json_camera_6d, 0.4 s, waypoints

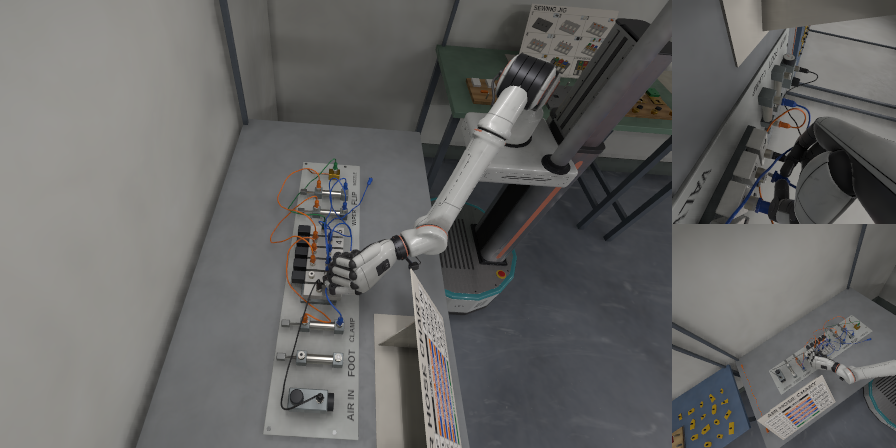R -30 123 918, -89 -5 46, -37 67 -64, 0, tips 26 50 155, 26 77 157, 9 64 89, -15 61 79, -31 60 72. Base. Camera 903, 6 -59 -80
{"arm": {"position": [-0.030, 0.123, 0.918], "rotation": [0.280, 0.738, 0.614, -0.368, 0.674, -0.641], "gripper": 0.000, "thumb": [0.026, 0.050, 0.155], "index": [0.026, 0.077, 0.157], "middle": [0.009, 0.064, 0.089], "ring": [-0.015, 0.061, 0.079], "little": [-0.031, 0.060, 0.072]}, "base": [0.000, 0.000, 0.000]}

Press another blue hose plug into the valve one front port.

{"arm": {"position": [-0.031, 0.127, 0.923], "rotation": [0.278, 0.737, 0.617, -0.369, 0.674, -0.640], "gripper": 0.000, "thumb": [0.026, 0.058, 0.152], "index": [0.028, 0.069, 0.153], "middle": [0.009, 0.064, 0.088], "ring": [-0.015, 0.062, 0.079], "little": [-0.031, 0.060, 0.072]}, "base": [0.000, 0.000, 0.000]}
